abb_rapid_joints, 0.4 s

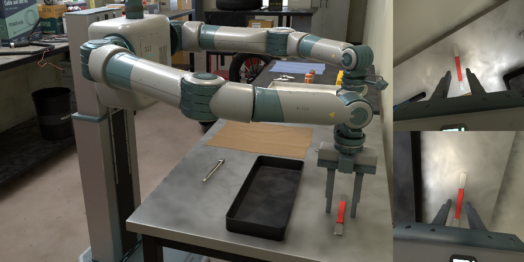R joints 87 25 -92 48 90 -85 -69, 800 -287 15, 0 0 -100, 100 4 0, 46. L joints 89 6 -88 49 -92 91 -153, 775 48 66, 0 0 -100, -26 -96 0, 46. Torso joints 665. Base. Camera 848 -1226 584, -39 84 -37, 91 41 -2
T_ROB_R: MoveAbsJ [86.7,24.7,-92.1,48.0,89.8,-85.1,-68.8], vmax, fine, tool0;
T_ROB_R: g_MoveTo 46.0;
T_ROB_L: MoveAbsJ [89.3,6.1,-88.2,48.7,-91.9,90.7,-152.7], vmax, fine, tool0;
T_ROB_L: g_MoveTo 46.5;
Set_torso [664.7];
Set_base [0.0,0.0,0.0];

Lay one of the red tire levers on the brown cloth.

T_ROB_R: MoveAbsJ [86.7,24.5,-92.1,47.6,89.8,-85.1,-69.0], vmax, fine, tool0;
T_ROB_R: g_MoveTo 6.0;
T_ROB_L: MoveAbsJ [88.8,6.5,-88.4,49.9,-92.1,90.2,-152.0], vmax, fine, tool0;
Set_base [-0.1,0.0,0.0];
